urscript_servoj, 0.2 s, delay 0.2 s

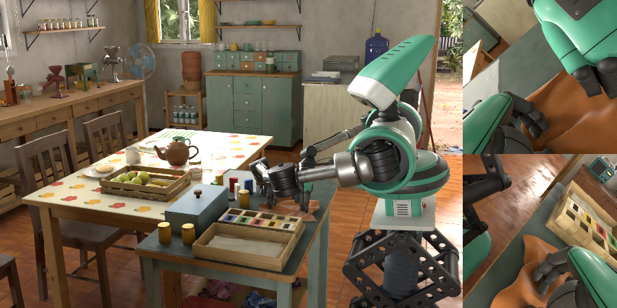R joints 67 73 -83 120 102 -51 -59, 355 -169 816, 1 0 -100, -5 100 -1, 26, tips 15 25 125, 24 72 125, 7 59 126, -10 40 66, -21 39 60. L joints 80 6 -90 65 96 -49 -37, 495 -154 815, -1 0 -100, -4 100 0, 22, tips 15 -28 125, 24 -66 126, 6 -63 125, -10 -40 66, -21 -39 60. Torso joints 241. Base. Camera -79 1595 1594, 38 -88 -29, -92 -39 -2
servoj([1.1660, 1.2717, -1.4515, 2.0956, 1.7830, -0.8933, -1.0226]) # right
rq_move(187) # right
set_thumb([0.015, 0.025, 0.125]) # right
set_index([0.024, 0.072, 0.125]) # right
set_middle([0.007, 0.059, 0.126]) # right
set_ring([-0.010, 0.040, 0.066]) # right
set_little([-0.021, 0.039, 0.060]) # right
servoj([1.3897, 0.0963, -1.5751, 1.1366, 1.6839, -0.8589, -0.6383]) # left
rq_move(198) # left
set_thumb([0.015, -0.028, 0.125]) # left
set_index([0.024, -0.066, 0.126]) # left
set_middle([0.006, -0.063, 0.125]) # left
set_ring([-0.010, -0.040, 0.066]) # left
set_little([-0.021, -0.039, 0.060]) # left
set_torso([0.241])
set_base([0.000, 0.000, 0.0000])

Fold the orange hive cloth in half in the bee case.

servoj([1.1620, 1.2693, -1.4533, 2.0887, 1.7872, -0.8902, -1.0312]) # right
rq_move(207) # right
set_thumb([0.015, 0.028, 0.124]) # right
set_middle([0.007, 0.049, 0.125]) # right
set_ring([-0.010, 0.040, 0.065]) # right
set_little([-0.021, 0.039, 0.059]) # right
servoj([1.3881, 0.0916, -1.5771, 1.1280, 1.6839, -0.8612, -0.6422]) # left
rq_move(255) # left
set_thumb([0.015, -0.034, 0.125]) # left
set_index([0.024, -0.064, 0.125]) # left
set_middle([0.006, -0.055, 0.125]) # left
set_base([0.000, 0.000, 0.0004])
